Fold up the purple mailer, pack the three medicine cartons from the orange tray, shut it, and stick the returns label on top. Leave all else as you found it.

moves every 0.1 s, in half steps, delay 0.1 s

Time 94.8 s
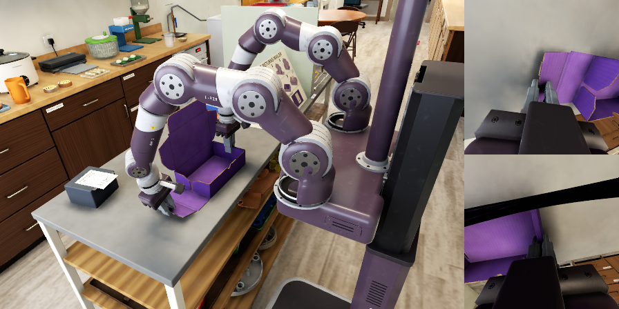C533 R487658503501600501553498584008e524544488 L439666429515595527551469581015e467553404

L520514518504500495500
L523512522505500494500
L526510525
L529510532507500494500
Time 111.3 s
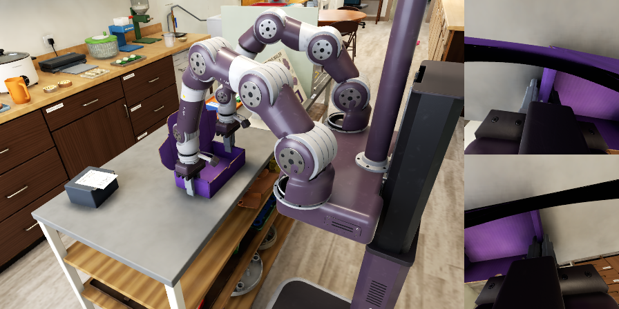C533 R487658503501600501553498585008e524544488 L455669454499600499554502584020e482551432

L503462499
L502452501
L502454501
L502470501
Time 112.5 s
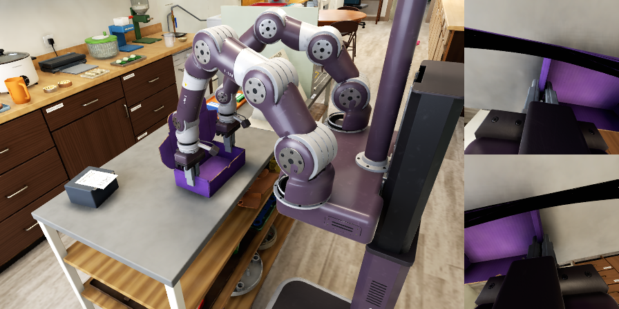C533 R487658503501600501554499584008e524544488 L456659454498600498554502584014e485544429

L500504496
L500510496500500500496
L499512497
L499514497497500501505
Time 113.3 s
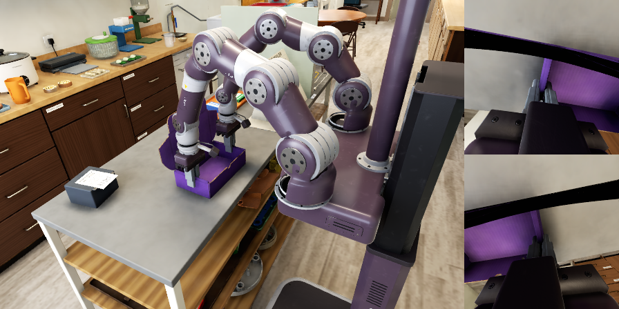C533 R487657503501600501554498584008e524544488 L456660454499600499554502584013e484545430

L499528497
L501530498
hold
hold
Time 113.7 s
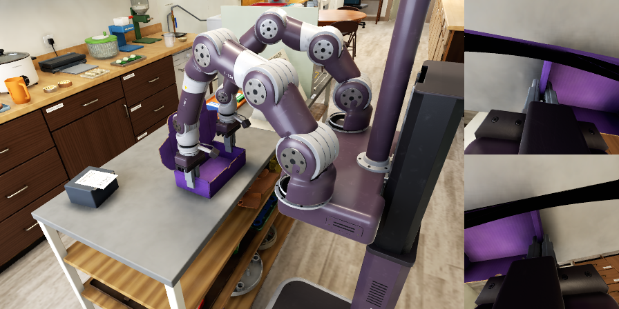C533 R487658503501600501554498584008e524544488 L455661454498600498554502584013e484546430

hold
hold
L502522496498500499507
hold
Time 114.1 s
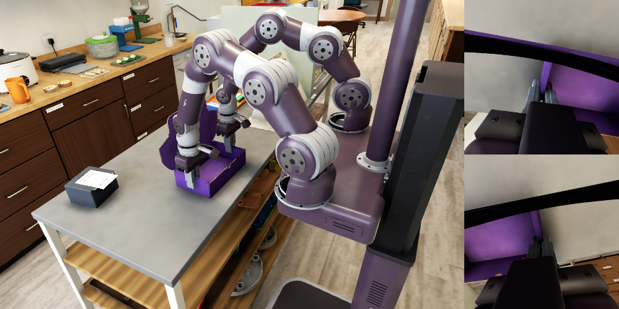C533 R487658503501600501554498584008e524544488 L455662454498600498554502584013e484546430

hold
L502518496498500499507
hold
hold
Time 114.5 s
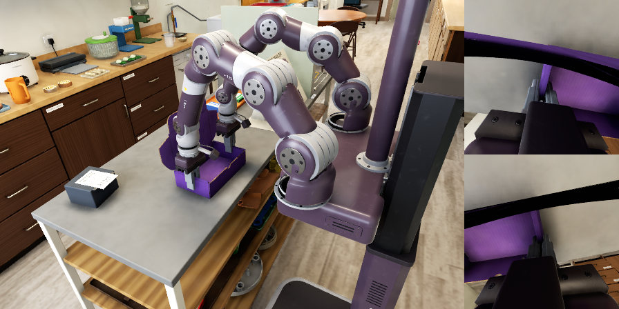C533 R487658503501600501554498584008e524544488 L455663454498600498554503584014e484547431

hold
hold
L502500496500500500490
L504490497500500500516
L503488499
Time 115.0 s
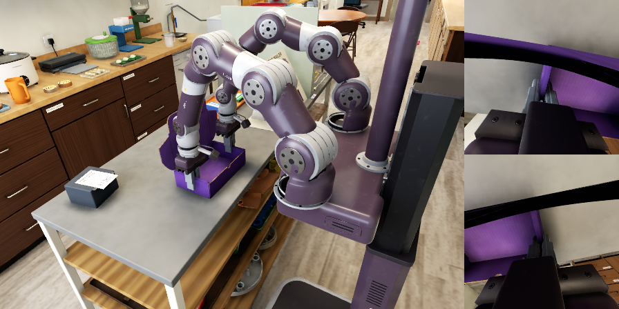C533 R487658503501600501553498585008e524544488 L455663454498600498554502584016e484547430

hold
L502496496
L501490498
L501458498
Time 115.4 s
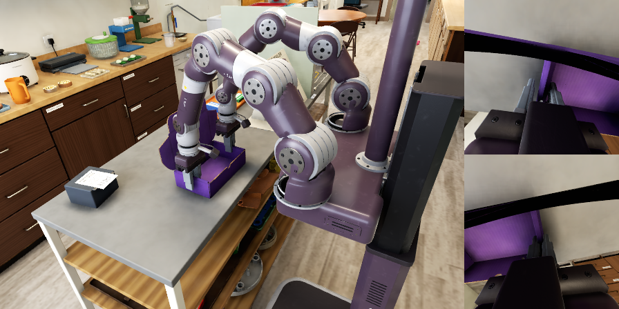C533 R487657503501600502554498584008e524544488 L456662454498600498554503584030e485546430

L502428501500500500490
L503444499
hold
hold
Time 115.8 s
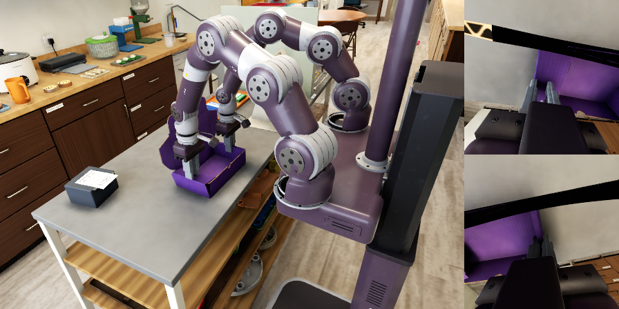C533 R487657503501600502554498584008e524544488 L456651454498600498554502584020e488539427

hold
hold
L503498499500500500480
hold
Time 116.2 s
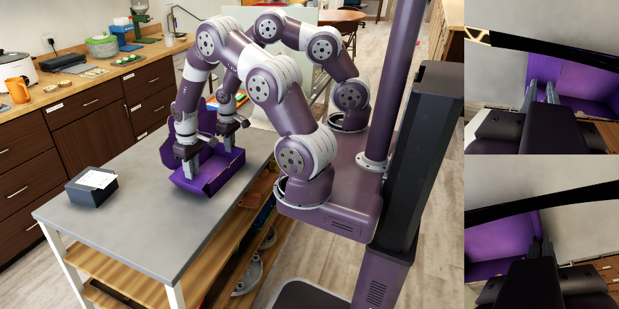C533 R487658503501600502554498584008e524544488 L456652454499600498554502584020e488539427

hold
hold
L501500498
L501508498
L501516498
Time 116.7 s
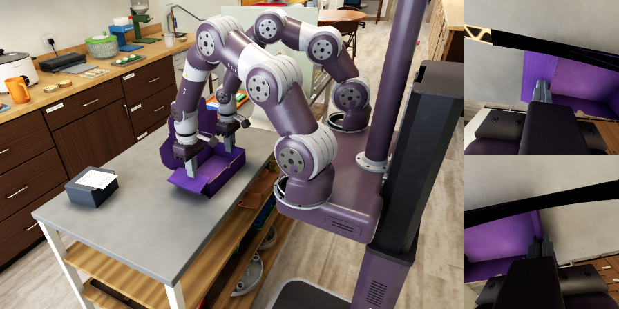C533 R487658503501600502554498584008e524544488 L456652454499600498554502584000e488539427

L501516498
L501518498
L501520498
L501524498
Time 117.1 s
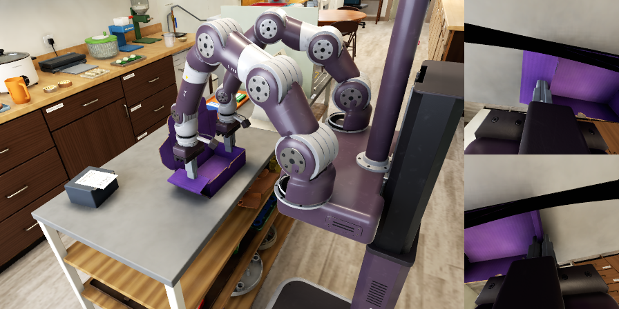C533 R487657503501600502554498584008e524544488 L456653454498600498554502584000e487540427

hold
hold
L501504498506500496500
L498484495516500490540
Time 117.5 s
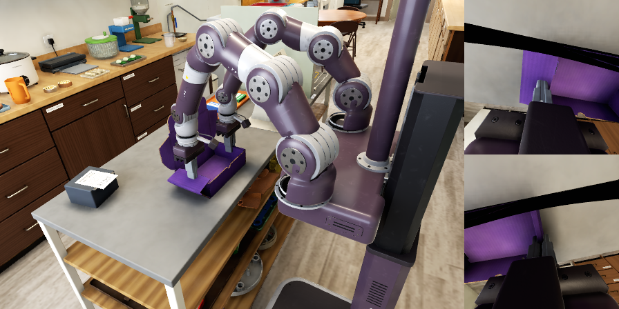C533 R487658503501600502554498584008e524544488 L456653454499600499554501584000e487540427

L483472470526500482540
Re498502499 L470466446535500477538e456482426
L465476439537498478500
L466492446531498481500
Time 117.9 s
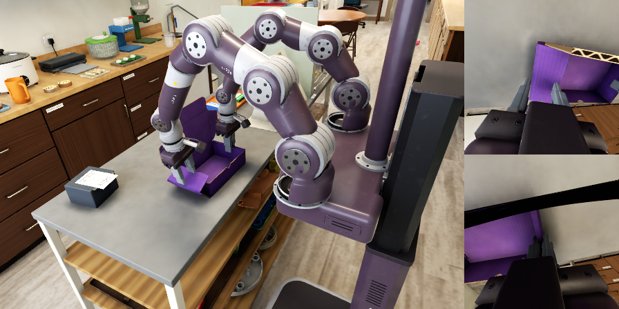C533 R487658503501600502554498584008e524544488 L451648447513597520553476582045e482537417

L477514465525500485500
L490530484519502489500
L500542496512500493500
L507544503506500496500
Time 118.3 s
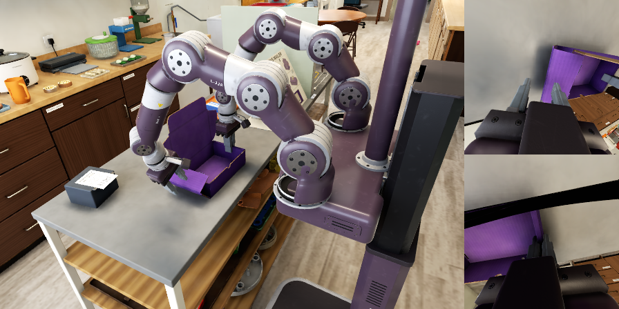C533 R487658503501600502553498584008e524544488 L447652441523590536549457576045e473542407

L515530516505500498500
L522512528506500496500
L527498537507500494500
L532498544507500494500
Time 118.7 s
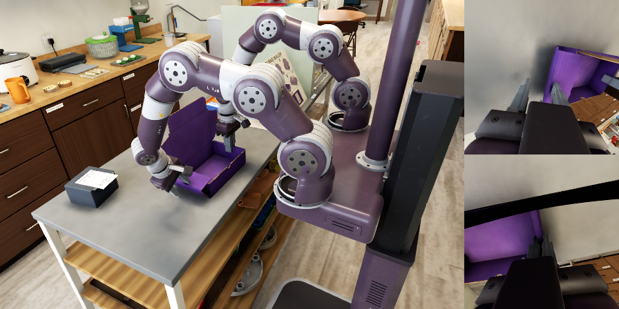C533 R487657503501600502554497584008e524544488 L449656444526588541548452574045e470548408

L532502544503500499500
L531502541496500503500
L528502535491500505500
L524502529485500508495
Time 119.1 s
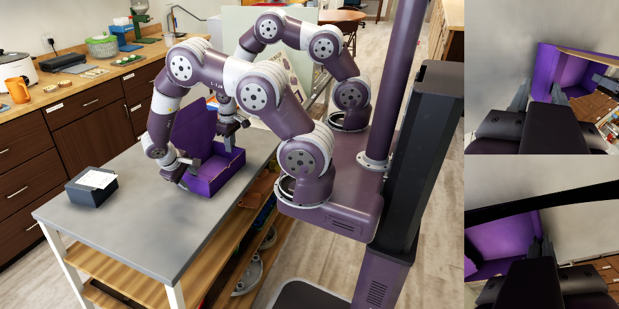C533 R487658503501600502554498584008e524544488 L455655453526587542547451573045e472547413

L516504517472500518500
L508512506459500525500
L504516502458500527500
L502520501462500524500
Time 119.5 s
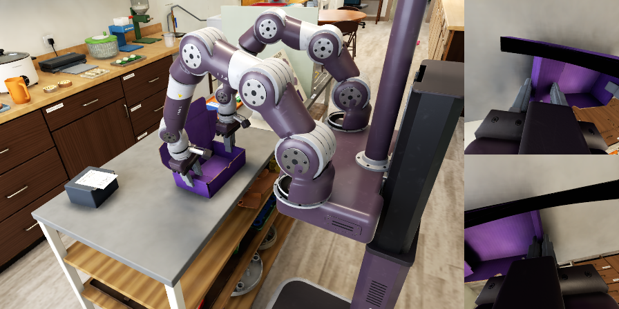C533 R487657503501600502554498584008e524544488 L457658456514597521552475582040e479543421

L501530498467500522500
L498540495471500519497
L498540495477500516500
L495534496482500514484
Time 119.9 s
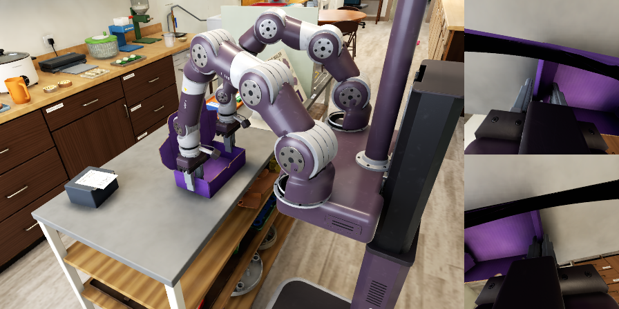C533 R487658503501600502554498584008e524544488 L457665456499600498554502584037e483546432

L494520488
L494514484496500503490
L493508486497500501477
L498504490
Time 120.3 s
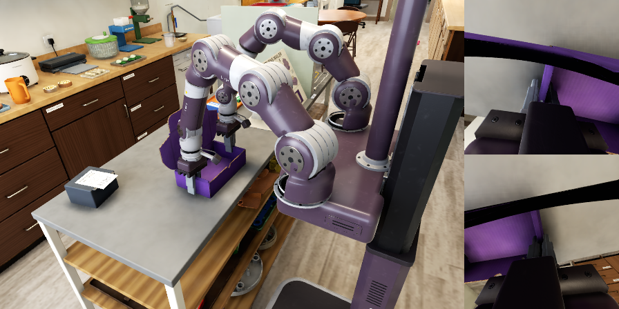C533 R487658504501600502554498584008e524544488 L455668454495600494554508584015e483550434

hold
hold
L501504494498500499500
L503504495504500497500
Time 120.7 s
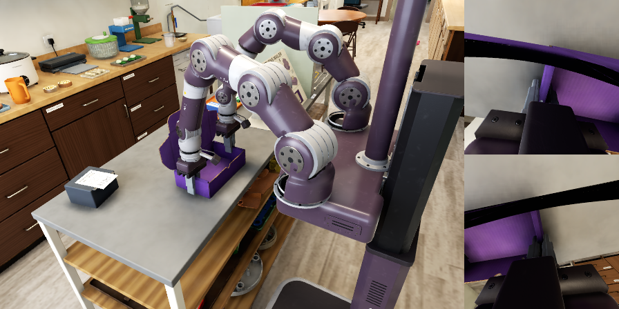C533 R487658503501600501554498584008e524544488 L455668454496600495554506584014e483550434

L503504495507500494500
L501504494504500495500
L499508493500500500500
L499512493495500502500
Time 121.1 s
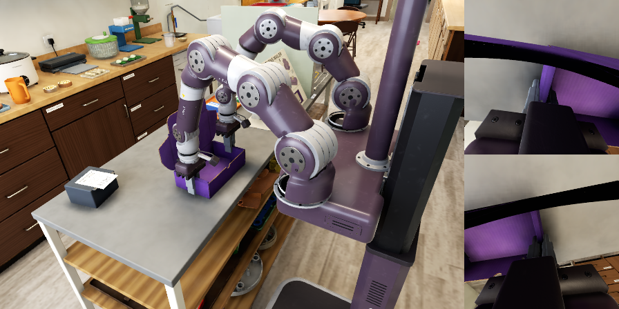C533 R487657503501600501554499584008e524544488 L455668454499600500554500584012e481550432

L499516493
L499520493
hold
hold
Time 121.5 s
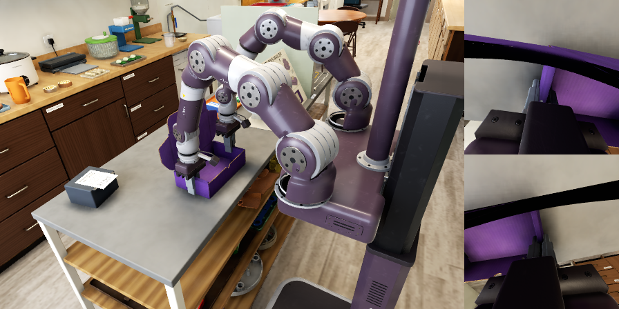C533 R487658503501600501554499584008e524544488 L455668454499600500554500584012e481550432

L499516493495500502504
L499512493495500502510
L499510493495500502503
hold
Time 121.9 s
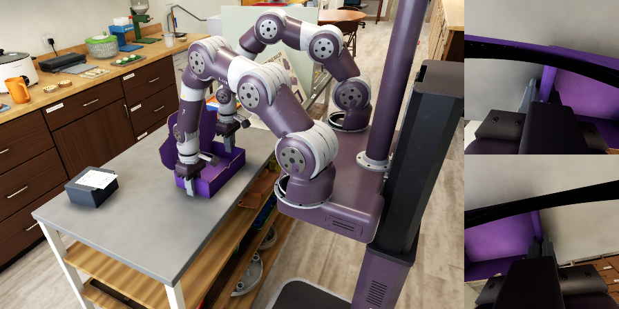C533 R487658503501600501554499584008e524544488 L455669454499600499554502584023e481550432

hold
hold
L499498493494500504500
L500488491487500509507
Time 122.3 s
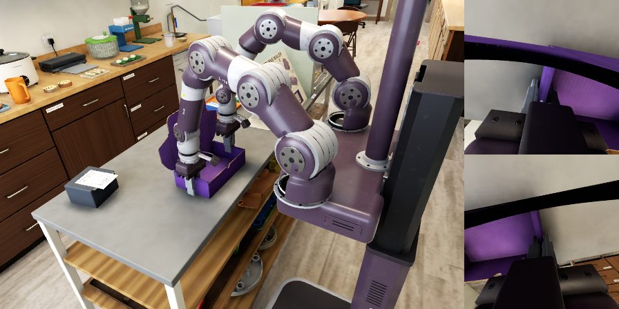C533 R487658503501600501554499584008e524544488 L455669454498600498554503584017e481550433

L498480490478500514500
L498476490474500517500
L498482495483500512500
L499490497493500506500
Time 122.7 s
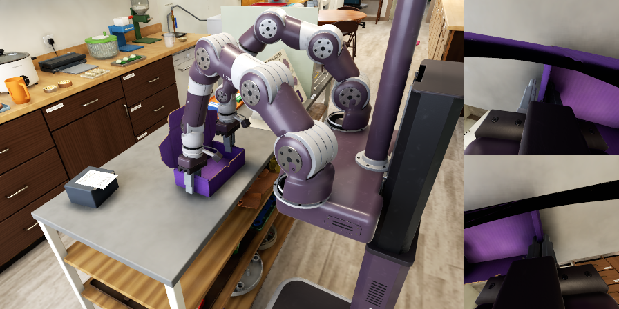C533 R487657503500600500553500585008e524544488 L455665453489598483553520582024e485549436

hold
hold
hold
L502496496500500500493
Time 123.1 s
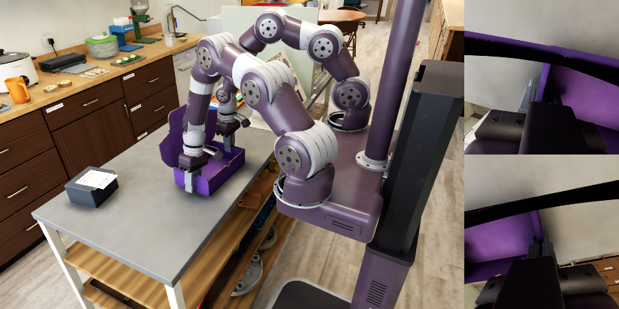C533 R487657503500600500554500584008e525544488 L454665453488598482553522582024e486549437

hold
L502498496500500500493
hold
hold
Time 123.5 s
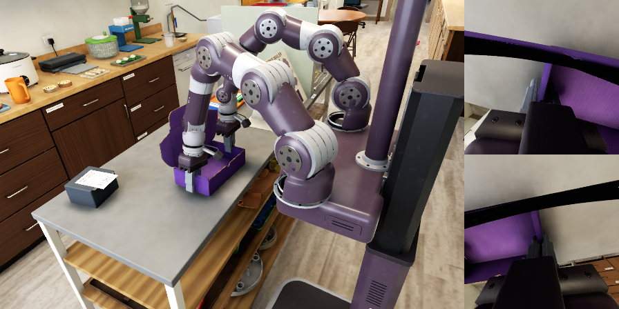C533 R487658503500600500554501584009e525544489 L455665453489598484553520583019e486549436

L500498496
L500498496495500502493
L500498496495500502504
hold
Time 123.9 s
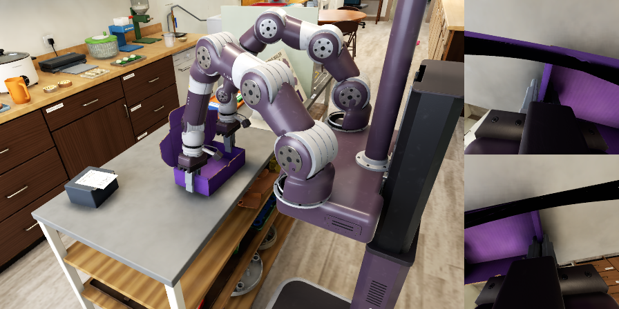C533 R487658503500600499554501584009e525544489 L454665453489598484553519583018e486549436

hold
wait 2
L501502494
L501504494
L501506494
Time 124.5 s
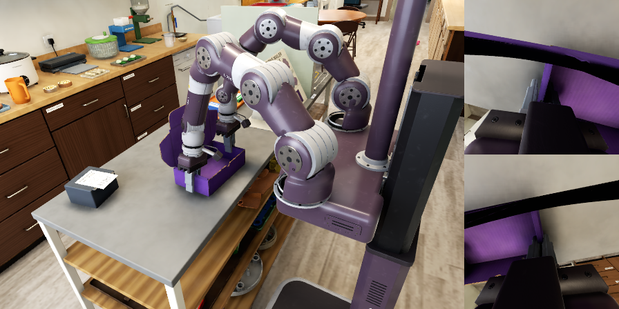C533 R487658503500600500554500584009e524544489 L454665453489598484553519583018e486549436

L501506494
L501506494
L501508494
L499508493
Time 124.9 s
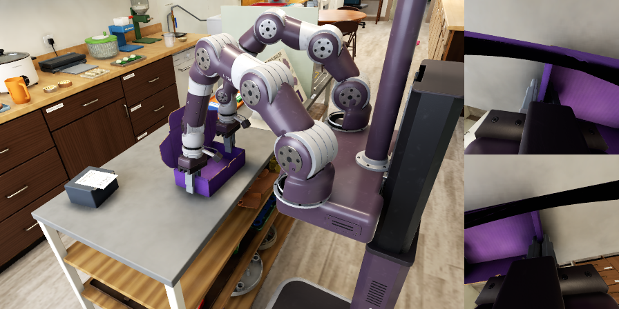C533 R487658503500600501554499584008e524544488 L455666453490598485553518583019e485550436

L499508493
L499508493
L501508494
L501508494
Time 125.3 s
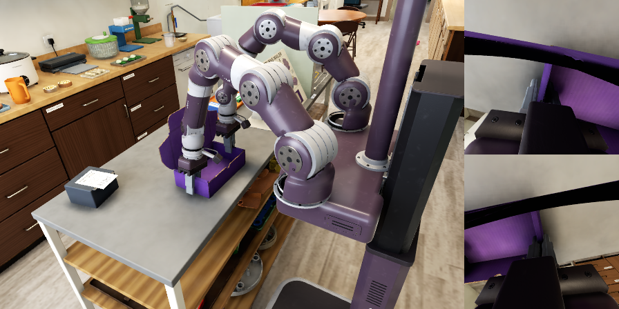C533 R487658503501600501554499584008e524544488 L454667453490599486553517583019e485551436

L500508491
L500508491
hold
L500510491
L500510491491500505504
hold
